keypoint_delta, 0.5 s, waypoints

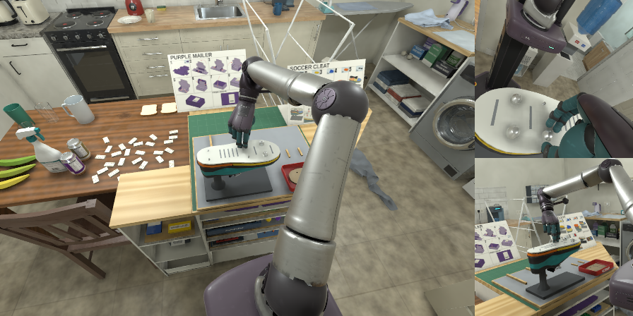R 28 537 542, -1 100 0, -34 0 -94, 21, tips 16 28 124, 24 65 125, 7 64 126, -10 40 66, -22 39 60. Base. Camera 770, 0 76 65, 100 0 0

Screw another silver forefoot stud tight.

R499503501499500489506501508t499504501i500494500m500493500r500500499l500500500 B500500500
